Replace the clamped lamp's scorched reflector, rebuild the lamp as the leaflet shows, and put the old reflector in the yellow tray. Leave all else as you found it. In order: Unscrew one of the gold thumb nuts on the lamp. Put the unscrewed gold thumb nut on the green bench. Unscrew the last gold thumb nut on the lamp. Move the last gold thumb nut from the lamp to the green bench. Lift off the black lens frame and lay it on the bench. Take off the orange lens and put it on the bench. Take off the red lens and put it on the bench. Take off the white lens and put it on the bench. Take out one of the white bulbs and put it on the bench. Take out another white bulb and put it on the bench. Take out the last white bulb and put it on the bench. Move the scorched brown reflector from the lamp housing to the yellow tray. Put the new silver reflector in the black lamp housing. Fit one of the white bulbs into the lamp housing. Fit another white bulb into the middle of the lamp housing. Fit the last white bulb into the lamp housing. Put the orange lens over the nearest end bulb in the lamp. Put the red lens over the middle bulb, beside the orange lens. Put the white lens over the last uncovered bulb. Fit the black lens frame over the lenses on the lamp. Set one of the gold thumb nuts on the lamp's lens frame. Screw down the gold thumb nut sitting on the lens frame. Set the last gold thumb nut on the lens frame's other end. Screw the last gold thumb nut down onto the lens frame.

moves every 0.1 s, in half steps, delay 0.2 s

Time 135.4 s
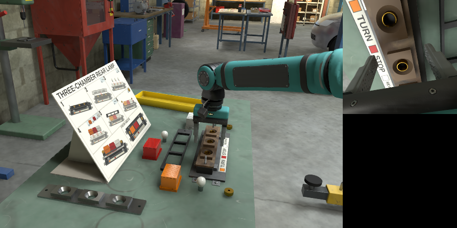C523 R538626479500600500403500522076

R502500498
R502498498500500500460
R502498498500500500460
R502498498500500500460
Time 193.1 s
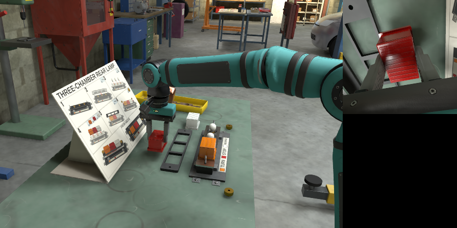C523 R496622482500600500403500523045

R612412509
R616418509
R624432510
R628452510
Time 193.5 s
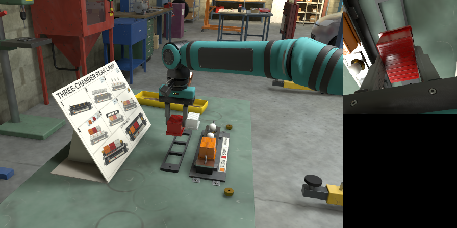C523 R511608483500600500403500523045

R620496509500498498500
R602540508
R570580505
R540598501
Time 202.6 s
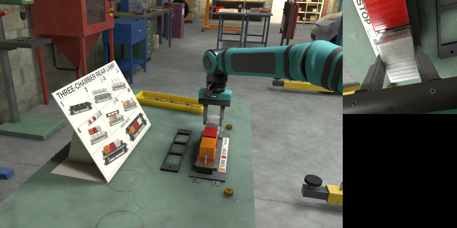C523 R544619505500600500402500522045

R502516498
hold
hold
hold
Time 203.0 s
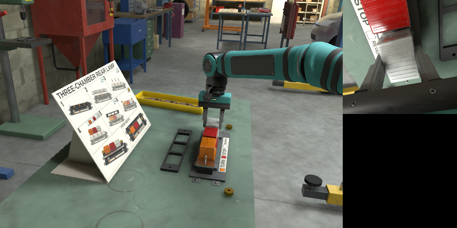C523 R544622505500600500402500521045

R502500498500500500521
hold
hold
hold
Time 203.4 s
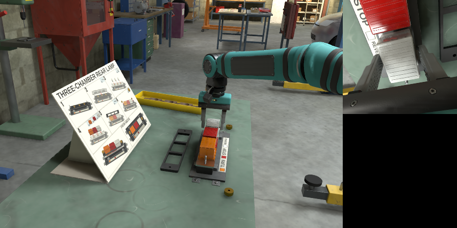C523 R544622505500600500402500521066

R502494498
R502482500
R502466498
R496438496
R485416491
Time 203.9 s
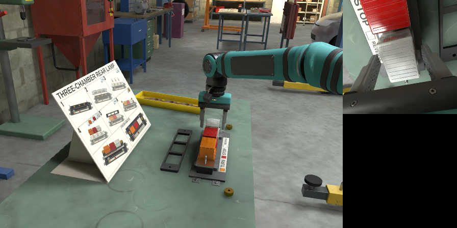C523 R544621505500600500402500521066

R452420476
R417440461500500500512
R392478449
R382512447
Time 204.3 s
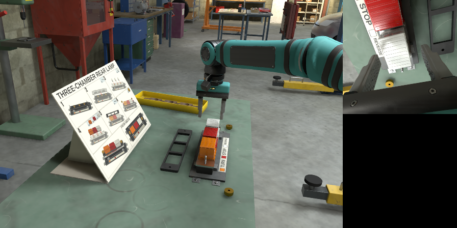C523 R540610503500600500402500522066

R390546447
R401572452
R425592462
R448600474
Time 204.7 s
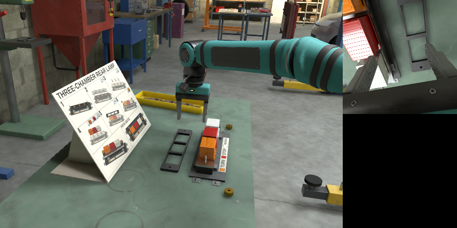C523 R521612495501600500402501521078

R471590486
R489568491
R496538496
R500518496
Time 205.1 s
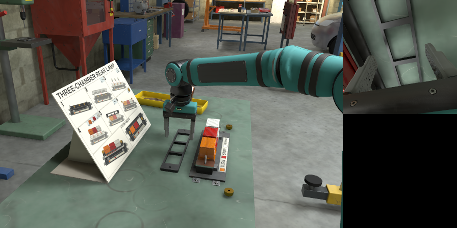C523 R513627491501600500402501521078

hold
hold
hold
R502508500
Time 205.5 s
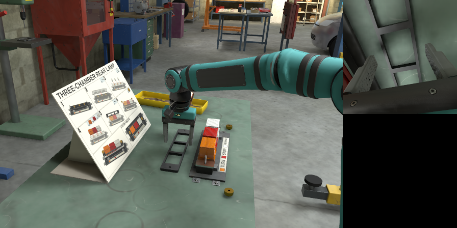C523 R512631491500600500402500521078

R502520500
R502528500
R502530498
R502522498
R502512498
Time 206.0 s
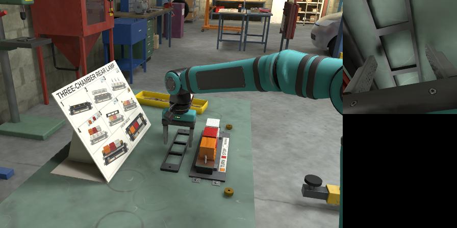C523 R512634491500600500402500522078

R502504498
hold
R502498498500500500460
R502498498500500500460
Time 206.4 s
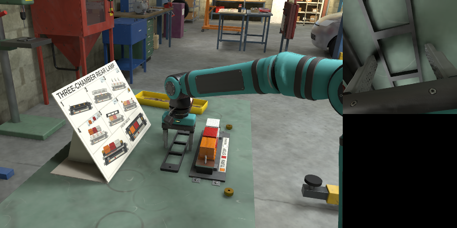C523 R512637491500600500402500522078

R502498498500500500460
R502498500500500502490
R502498500500500502490
R502498498500500500490
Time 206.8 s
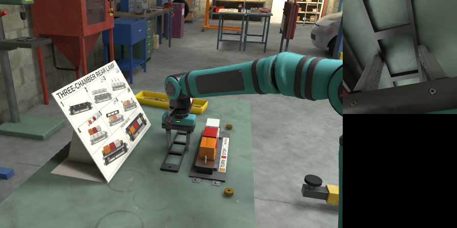C523 R512637491500600500402501522057

R502498498500500500500
hold
hold
hold
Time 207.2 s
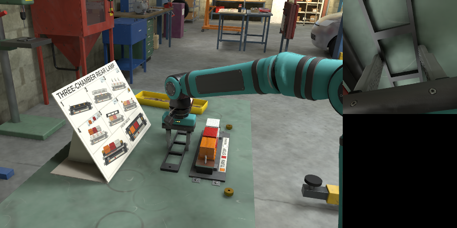C523 R512637491500600500402501522057

hold
R502484498
R502466498
R504434498
R510404497
R527382494
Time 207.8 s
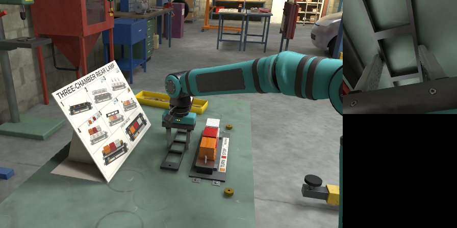C523 R512635491500600500402500522057

R547374490
R578388482
R602414478
R618456473
